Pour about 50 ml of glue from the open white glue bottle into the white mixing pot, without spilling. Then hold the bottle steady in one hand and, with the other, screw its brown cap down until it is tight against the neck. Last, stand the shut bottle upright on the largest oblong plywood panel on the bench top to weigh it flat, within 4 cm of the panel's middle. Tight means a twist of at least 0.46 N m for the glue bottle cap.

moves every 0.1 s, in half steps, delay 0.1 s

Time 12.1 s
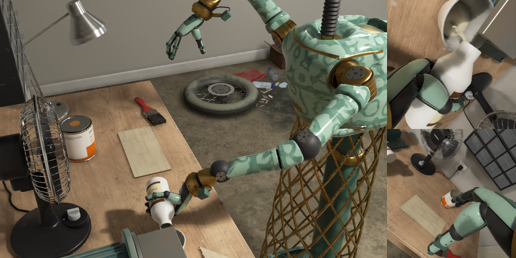C533 R493634556500600500406500467081t513490603i518589604m503590605e540596615 L469693456401494490507400495024t513484603i516444602m500451604e566656468

hold
hold
hold
hold
hold
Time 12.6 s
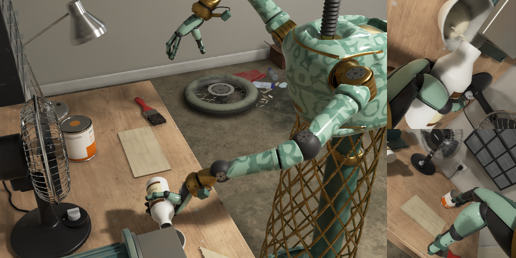C533 R493634556500600500406500467081t513490603i518589604m503590605e540596615 L469693456401494490507400495024t513484603i516444602m500451604e566656468

hold
hold
hold
hold
hold
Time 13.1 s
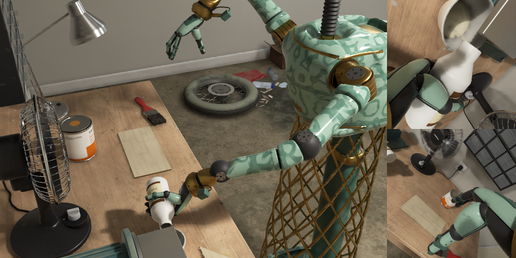C533 R493634556500600500406500467081t513490603i518589604m503590605e540596615 L469693456401494490507400495024t513484603i516444602m500451604e566656468

hold
hold
hold
hold
hold
